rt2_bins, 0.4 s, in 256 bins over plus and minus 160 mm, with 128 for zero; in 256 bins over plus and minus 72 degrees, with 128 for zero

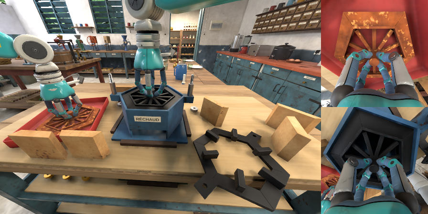R 477 70 131, 0 -1 -100, -100 -5 0, 14, tips 0 -17 121, 15 0 122, 0 11 122, -12 0 122. L 456 378 38, -1 1 -100, 51 -86 -1, 14, tips 0 14 123, 15 0 123, 0 -13 123, -12 0 122. Base. Head 6 32. Camera 167 9 272, 85 8 -53, 10 -100 0

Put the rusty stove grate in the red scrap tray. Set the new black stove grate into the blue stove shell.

0 128 129 103 128 128 128 255 128 128 128 127 128 128 128 128 129 128 128 129 128 128 128 128 128 128 255 128 128 128 128 128 128 128 128 128 128 128 128 128 128 128 128 128
